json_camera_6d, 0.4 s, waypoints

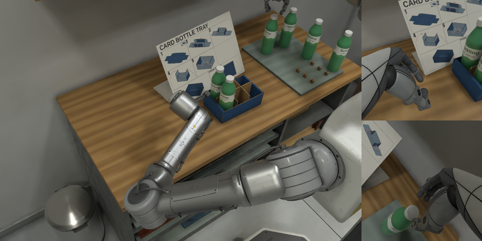R 438 -514 1596, -2 66 76, -84 -42 35, 47, tips 13 19 134, 26 82 136, 6 82 135, -11 43 71. L 34 -42 1329, 35 43 84, 53 64 -55, 6, tips 17 -35 122, 18 -66 123, 7 -47 80, -11 -43 71. Base. Camera 1115, 1 -66 -75
{"right": {"position": [0.438, -0.514, 1.596], "rotation": [-0.542, 0.629, -0.557, -0.840, -0.418, 0.345], "gripper": 0.047, "thumb": [0.013, 0.019, 0.134], "index": [0.026, 0.082, 0.136], "middle": [0.006, 0.082, 0.135], "ring": [-0.011, 0.043, 0.071]}, "left": {"position": [0.034, -0.042, 1.329], "rotation": [0.770, -0.638, 0.004, 0.535, 0.642, -0.550], "gripper": 0.006, "thumb": [0.017, -0.035, 0.122], "index": [0.018, -0.066, 0.123], "middle": [0.007, -0.047, 0.080], "ring": [-0.011, -0.043, 0.071]}, "base": [0.000, 0.000, 0.000]}

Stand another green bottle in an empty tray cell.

{"right": {"position": [0.438, -0.510, 1.600], "rotation": [-0.542, 0.629, -0.557, -0.840, -0.417, 0.346], "gripper": 0.043, "thumb": [0.014, 0.022, 0.134], "index": [0.026, 0.078, 0.136], "middle": [0.007, 0.079, 0.135], "ring": [-0.010, 0.044, 0.071]}, "left": {"position": [0.034, -0.042, 1.330], "rotation": [0.770, -0.638, 0.004, 0.534, 0.642, -0.550], "gripper": 0.006, "thumb": [0.017, -0.035, 0.122], "index": [0.018, -0.067, 0.123], "middle": [0.007, -0.047, 0.080], "ring": [-0.011, -0.043, 0.071]}, "base": [0.000, 0.000, 0.000]}
